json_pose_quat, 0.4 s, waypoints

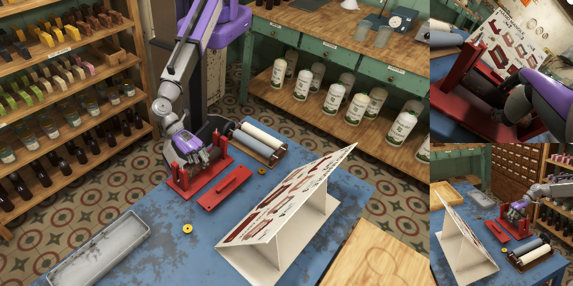R 362 -602 56, 34 -6 -94, 92 -18 34, 38, tips 15 19 122, 24 72 123, 6 72 123, -9 31 78, -18 32 70. Base. Camera 747 -1151 852, -36 60 -72, 85 53 2
{"arm": {"position": [0.362, -0.602, 0.056], "rotation": [0.133, 0.759, 0.628, 0.112], "gripper": 0.038, "thumb": [0.015, 0.019, 0.122], "index": [0.024, 0.072, 0.123], "middle": [0.006, 0.072, 0.123], "ring": [-0.009, 0.031, 0.078], "little": [-0.018, 0.032, 0.070]}, "base": [0.000, 0.000, 0.000]}

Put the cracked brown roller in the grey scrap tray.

{"arm": {"position": [0.361, -0.602, 0.058], "gripper": 0.019, "thumb": [0.018, 0.053, 0.111], "index": [0.022, 0.053, 0.119], "middle": [0.006, 0.055, 0.117], "ring": [-0.009, 0.030, 0.072], "little": [-0.016, 0.031, 0.064]}}
